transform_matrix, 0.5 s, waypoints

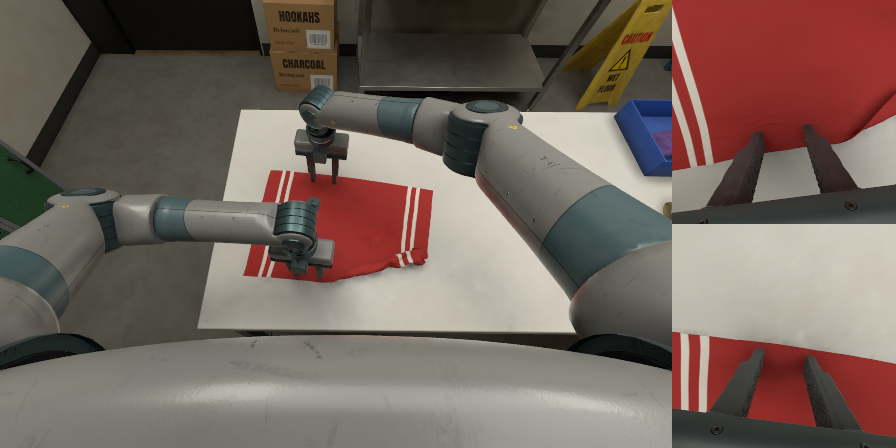R 648 35 814, 0 0 -100, -13 -99 0, 50. L 365 70 814, 0 0 -100, -13 -99 0, 49. Base. Head 0 63. Camera 119 1 1563, 45 0 -89, 0 -100 0
right matrix: 0.992 -0.130 0.004 0.648 -0.130 -0.992 -0.003 0.035 0.004 0.002 -1.000 0.814; gripper: 0.050
left matrix: 0.991 -0.132 -0.002 0.365 -0.132 -0.991 -0.005 0.070 -0.001 0.005 -1.000 0.814; gripper: 0.049
base: 0.000 0.000 0.000
head: 0.001 1.097

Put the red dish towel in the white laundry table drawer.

right matrix: 0.992 -0.129 0.004 0.648 -0.129 -0.992 -0.003 0.035 0.004 0.003 -1.000 0.810; gripper: 0.047
left matrix: 0.991 -0.132 -0.001 0.366 -0.132 -0.991 -0.003 0.070 -0.001 0.003 -1.000 0.810; gripper: 0.047
